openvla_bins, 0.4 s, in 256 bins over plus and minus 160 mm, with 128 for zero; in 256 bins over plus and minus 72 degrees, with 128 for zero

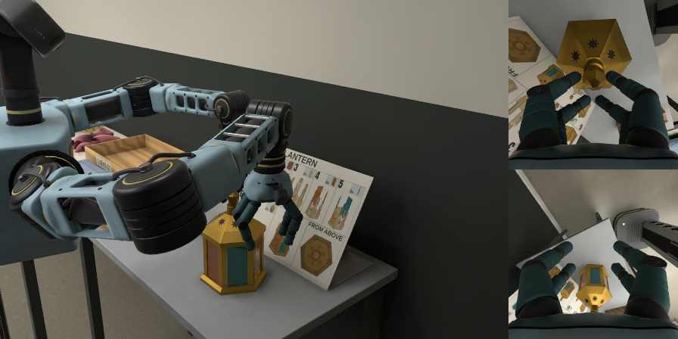R 24 123 903, 0 94 35, -97 9 -24, 55, tips 18 -36 131, 19 36 131, -19 36 131, -19 -36 131. L -52 60 1199, -1 94 35, -99 4 -12, 33, tips 20 24 130, 19 -25 131, -19 -11 126, -19 11 126. Base. Camera 704, 1 -94 -35

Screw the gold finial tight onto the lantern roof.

128 128 128 128 128 128 128 128 128 128 128 128 128 128 128 128 128 128 128 128 123 126 128 128 128 81 127 127 128 128 130 128 128 123 130 128 132 129 128 128 128
